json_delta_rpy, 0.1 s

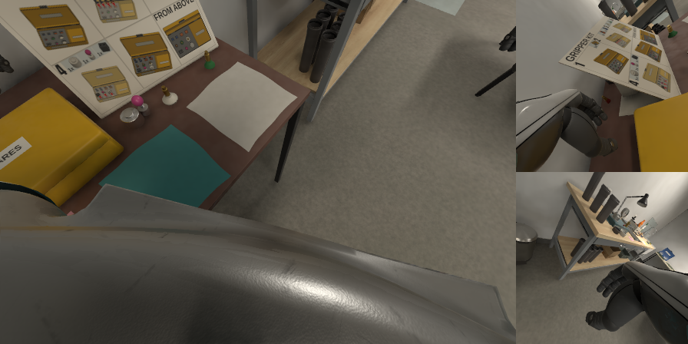R 619 -391 182, 0 0 -100, 99 13 0, 40, tips 15 19 124, 21 74 125, 4 74 125. L 342 658 131, 14 10 -99, -98 -12 -15, 38, tips 15 -21 125, 21 -74 126, 4 -73 126. Base. Head 14 69. Camera 145 14 461, 35 9 -93, 25 -97 0

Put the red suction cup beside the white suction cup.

{"left": {"position": {"x": 9.5, "y": 17.8, "z": -4.8}, "rotation": {"roll": 1.2, "pitch": -0.5, "yaw": -0.6}}}
